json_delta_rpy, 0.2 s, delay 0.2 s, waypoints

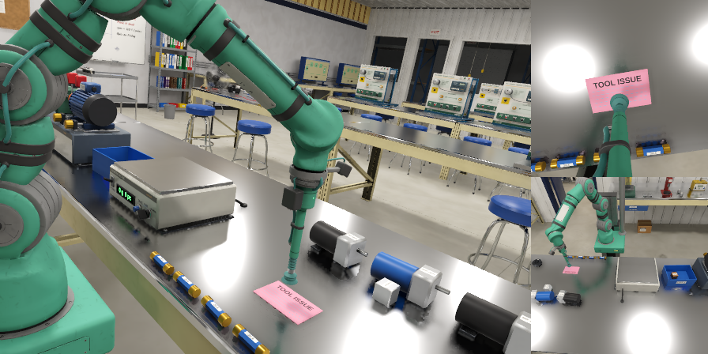R 475 -245 51, 0 0 -100, 0 -100 0, 40. Camera -67 -669 459, 69 67 -28, 72 -68 13

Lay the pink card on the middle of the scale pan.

{"arm": {"position": {"x": 1.9, "y": 0.5, "z": -32.3}, "rotation": {"roll": 0.4, "pitch": -0.5, "yaw": 0.0}}}
